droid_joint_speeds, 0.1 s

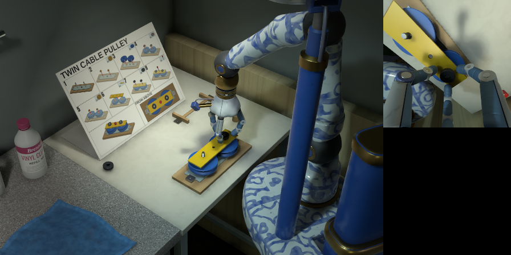R joints -22 1 11 133 0 46 75, 314 167 87, 0 0 -100, 75 -66 0, 45, tips 0 -30 146, 27 14 146, -26 17 146. Torso joints 521. Base. Camera -831 706 1130, 73 -28 -63, -35 -94 0

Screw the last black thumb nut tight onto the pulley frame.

[0.05, -0.03, 0.04, -0.01, 0.01, 0.04, -2.01, 0.67, 0.000, 0.000, 0.000, 0.000, 0.000, 0.000, -0.005, -0.009, 0.003, 0.000, 0.000, 0.000, 0.00]
